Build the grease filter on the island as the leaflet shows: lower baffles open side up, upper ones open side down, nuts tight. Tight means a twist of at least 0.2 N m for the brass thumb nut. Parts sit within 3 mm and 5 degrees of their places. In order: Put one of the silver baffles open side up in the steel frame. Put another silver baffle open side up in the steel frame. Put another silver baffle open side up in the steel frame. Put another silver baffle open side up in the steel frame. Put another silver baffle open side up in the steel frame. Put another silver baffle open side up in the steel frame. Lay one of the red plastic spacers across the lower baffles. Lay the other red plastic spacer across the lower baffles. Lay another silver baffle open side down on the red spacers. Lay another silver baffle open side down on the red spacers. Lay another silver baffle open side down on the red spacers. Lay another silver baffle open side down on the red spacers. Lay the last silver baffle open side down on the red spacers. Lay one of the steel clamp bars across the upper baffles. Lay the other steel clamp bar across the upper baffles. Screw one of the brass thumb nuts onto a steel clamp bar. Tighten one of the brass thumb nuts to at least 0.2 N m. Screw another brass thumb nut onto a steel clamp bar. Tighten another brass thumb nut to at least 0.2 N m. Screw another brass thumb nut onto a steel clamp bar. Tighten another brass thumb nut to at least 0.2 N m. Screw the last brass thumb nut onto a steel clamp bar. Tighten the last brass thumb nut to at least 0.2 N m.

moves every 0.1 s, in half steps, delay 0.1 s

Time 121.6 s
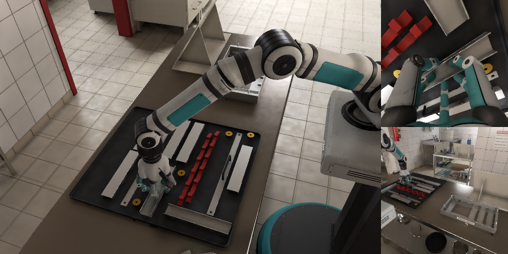C544 R461724416500600500406500535044t500469647i525492647m517524646r483524647l475492647e548609429

Rt500512495i489503494m491487494r509487493l511503494
Rt500513495i488504494m491486493r509486493l512504494
Rm493488494r507488494
Rr505489495l503501499
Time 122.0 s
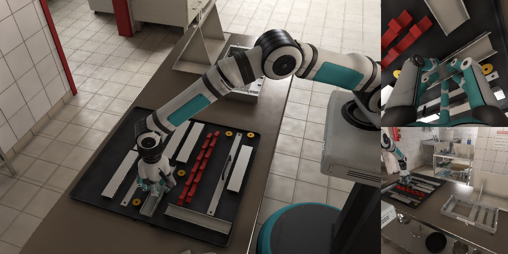C544 R461725416500600500407500535036t500470647i515495641m512521645r487520645l485495641e548609429

Ri499500500m498489496r502490496
hold
Rm499489496r501490496
hold
R504490500t500514494m500488496r500489496
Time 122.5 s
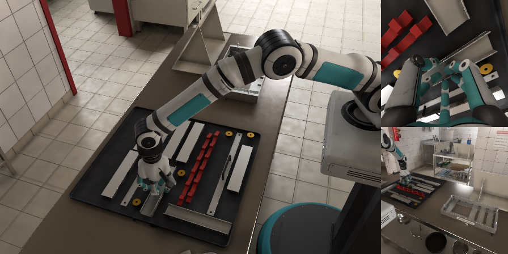C544 R461724416500600500407500535036t500469647i513496641m512520645r488520645l487496641e548609429

R504480500
R502458501r499489497
R501442503
R506432510500498500500m501488496r498489497
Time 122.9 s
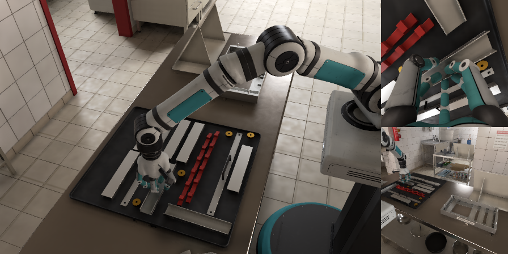C544 R461717416500600500406500535036t500468648i513496641m512519645r487519645l487496641e550605429

R513434518500494500500
R524448535500490500500
R535466554500484500500t500516493m502488496r498489496
R545482573501476498500
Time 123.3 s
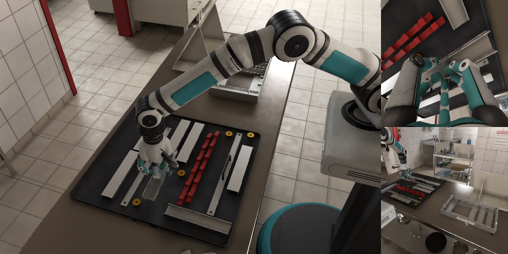C544 R464707421500600500405500530035t500468648i513496641m512519645r487518645l487496641e554598431

R552492586503472499500
R557496593503470499500
R558496596500470500500
R560498597500470500500
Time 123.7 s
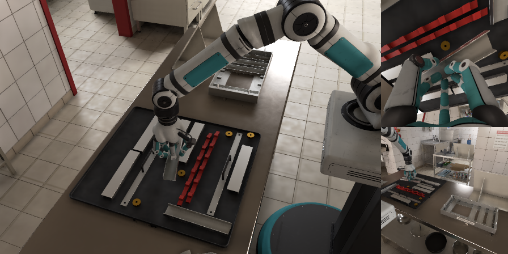C544 R476706442500600501400500507035t500468648i513496641m513518645r487518645l487496641e562587441

R560498597503470499500
R558496596503468499500
R558496596503468499500
R560498597503470499500
